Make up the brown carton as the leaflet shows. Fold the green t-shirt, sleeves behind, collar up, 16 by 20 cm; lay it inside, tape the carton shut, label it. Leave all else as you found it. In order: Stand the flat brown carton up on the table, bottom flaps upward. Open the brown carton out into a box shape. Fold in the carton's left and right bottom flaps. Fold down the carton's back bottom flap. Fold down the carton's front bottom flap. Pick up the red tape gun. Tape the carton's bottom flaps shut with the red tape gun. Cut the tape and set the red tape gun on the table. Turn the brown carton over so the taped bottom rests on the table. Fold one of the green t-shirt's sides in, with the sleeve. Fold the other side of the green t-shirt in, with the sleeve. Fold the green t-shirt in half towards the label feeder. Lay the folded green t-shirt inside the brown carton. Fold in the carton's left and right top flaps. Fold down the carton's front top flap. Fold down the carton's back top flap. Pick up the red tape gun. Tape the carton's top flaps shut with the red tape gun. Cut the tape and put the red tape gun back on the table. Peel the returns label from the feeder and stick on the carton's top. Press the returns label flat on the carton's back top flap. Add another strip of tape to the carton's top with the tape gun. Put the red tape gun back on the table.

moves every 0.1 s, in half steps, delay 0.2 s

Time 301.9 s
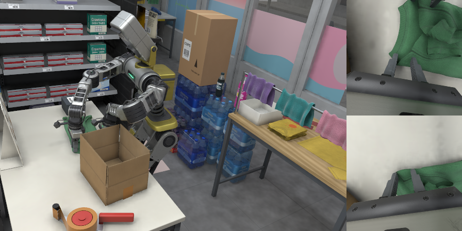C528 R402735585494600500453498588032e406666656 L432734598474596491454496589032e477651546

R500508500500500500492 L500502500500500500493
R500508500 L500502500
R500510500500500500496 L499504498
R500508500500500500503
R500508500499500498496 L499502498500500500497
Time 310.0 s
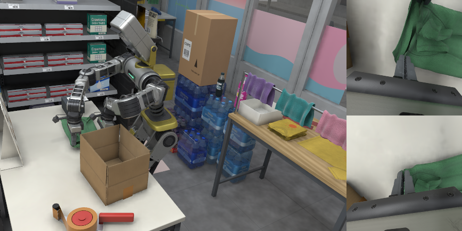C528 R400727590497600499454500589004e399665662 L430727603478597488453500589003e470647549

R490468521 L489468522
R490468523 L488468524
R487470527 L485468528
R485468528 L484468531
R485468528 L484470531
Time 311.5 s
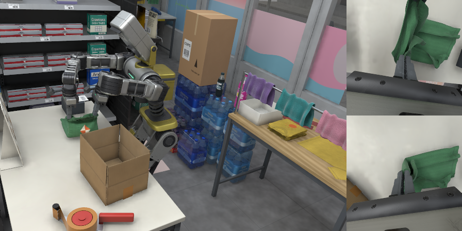C528 R387704614497600498454500589004e381652687 L416704629478597488453501589003e447632569

R486512530497500499500 L483510533
R484512531497500499500 L483510533497500499500
R485512532497500499500 L483510533
R486510530497500499500 L485510532497500499500
R491506518499500498500 L492506520
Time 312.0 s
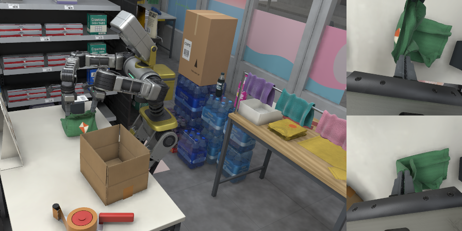C528 R383706623498600496454503589004e377654697 L411706639479597485453503588003e439633579

hold
L499500498
R500500500
hold
hold
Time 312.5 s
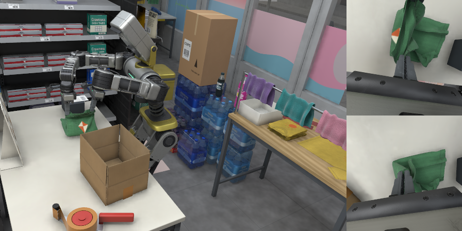C528 R382707625499600495454503589004e377655700 L410707641479597485453504588003e437634582

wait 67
R499502503 L499502503
R492510515 L491512518
R484518531497500499500 L484522535
R480524540 L482526543499502498500
R482524539497498499500 L481526541
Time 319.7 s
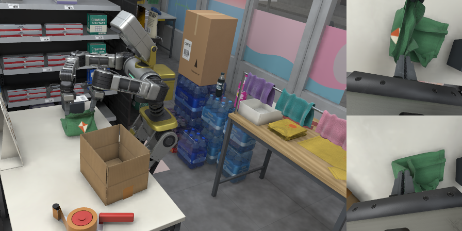C528 R380709628499600495454504589004e376656704 L409709644479597485453504588003e434636586

R485526532497498499500 L484526535497500499500
R487526527497500499500 L486526530
R486528525 L487526527497500499500
R488528524497500499500 L487528527497500499500
R489528526496500497500 L487528527497500499500
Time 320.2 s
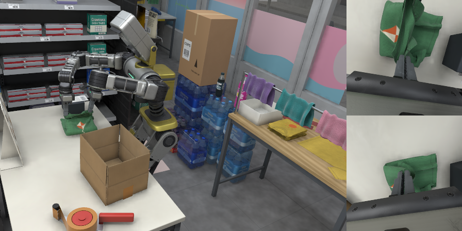C528 R376716637500600493454506588004e375660714 L404716654480596483454506588003e429641597

R487528527 L487528527
R487532527497500499500 L487532527497500499500
R487536527 L488536529
R487538527497500499500 L489538531
R488534524 L487534527499500498500
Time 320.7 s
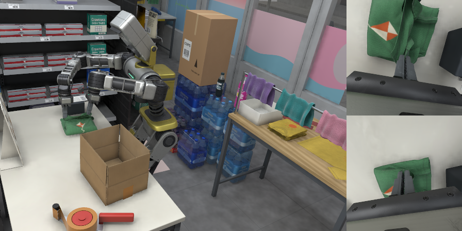C528 R372724644501599490454509588004e376665722 L400724661481596480454509588003e426647607

R493522517 L493520517
hold
L500500500
hold
hold
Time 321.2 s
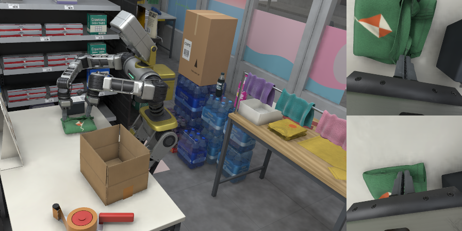C528 R370730648501599489454510588004e376667726 L398730666482596479454510588003e425651612

hold
R500500500500500500510 L500502500500500500511
R498504501 L499506503
R497508504500500500506 L497508504498500501507
R498506505 L497504504
R498500505500500500506 L497500504500500500506
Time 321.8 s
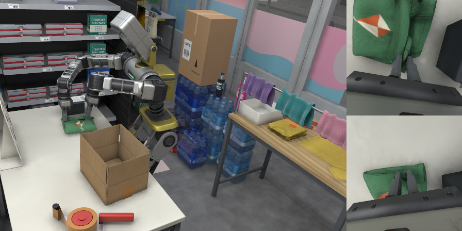C528 R370731649501599489454510588020e376667726 L398731666482596479454510588020e425651613

R497498504 L497498504
R497494504 L500494504
R499480503502500499500 L499480503503500501500e500496496
R501464502504500500504 L498464501504500503504e501488488
R500458500504500503500 L499458498504500503500
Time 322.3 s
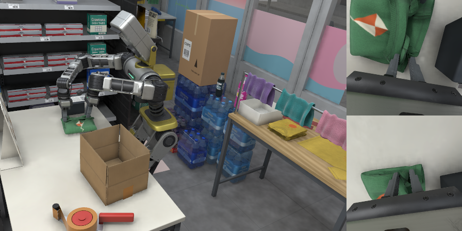C528 R369730650502599489454510588026e376666727 L398730667482596479454510588026e425651613

R500460500504500503500 L501460502504500503500
R498476501 L500476500503500501500
L500492500
R500500500
hold
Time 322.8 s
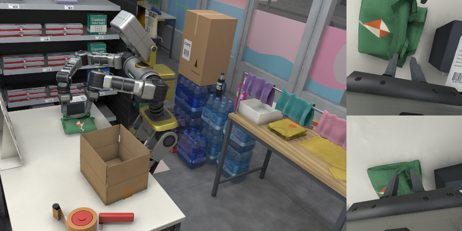C528 R369721650500600492454507588030e376662726 L397721667480596482454507588030e425647610

hold
R513494473504486503503 L515494472504486503503
R526488446508470503504 L530488444506470504504
R531486433511466503500 L534486431507466505500
R529488438508466503500 L535488433507466505500
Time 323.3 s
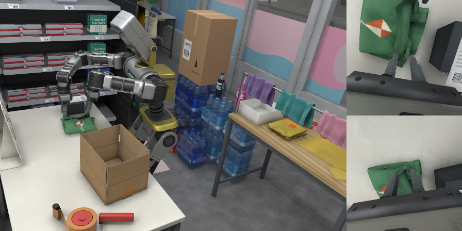C528 R371720646500600494447505585034e375661719 L400720663480596482447505585034e426645604

R529500442504466503500 L532500436504466503500
R528512445501466502500 L530514440500466500500
R527520448500466500500 L529520442499466498500
R526518451500468500503 L526518446500468500503
R518510468500480500500 L517510467500480500500
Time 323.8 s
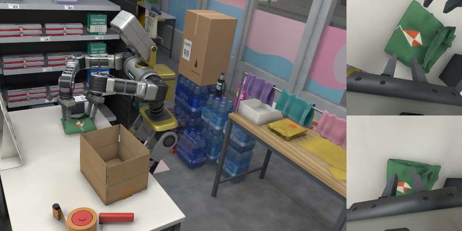C528 R379720630499600499422500563034e377662701 L409720646483597480423500563034e431644588

L505504488
hold
hold
hold
hold
